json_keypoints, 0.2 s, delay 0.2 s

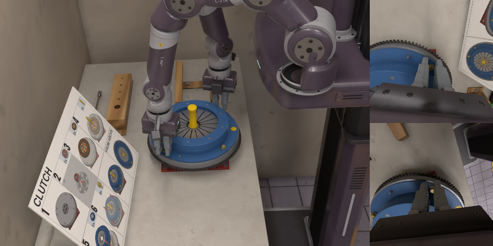R 245 -76 87, -1 0 -100, -97 26 1, 16. L 414 109 87, 1 0 -100, 97 -25 1, 16. Base. Camera 298 1097 1023, 4 -76 -65, -100 0 -6
{"right": {"points": [245.8, -75.9, 206.7, 261.9, -80.5, 86.6, 227.3, -71.3, 86.9]}, "left": {"points": [413.4, 109.3, 206.5, 431.5, 104.7, 86.7, 396.8, 113.6, 86.4]}, "base": [0.0, 0.0, 0.000]}

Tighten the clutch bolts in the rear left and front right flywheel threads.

{"right": {"points": [241.4, -72.4, 206.2, 246.1, -80.6, 86.1, 233.8, -64.9, 86.2]}, "left": {"points": [417.6, 105.8, 207.0, 424.7, 98.2, 87.0, 412.2, 113.8, 86.9]}, "base": [0.0, -0.1, 0.000]}
